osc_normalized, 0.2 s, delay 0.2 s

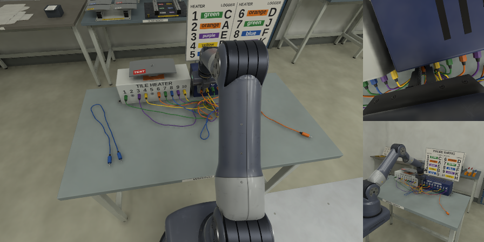R 680 -47 65, 25 0 -97, 1 -100 0, 13. Base. Head -9 50. Camera 18 160 648, 63 -11 -77, -15 -99 1

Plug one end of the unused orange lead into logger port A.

[0.000, 0.000, 0.000, 0.000, 0.000, 0.000, 0.48, 0.000, 0.000, 0.000, 0.000, 0.000]
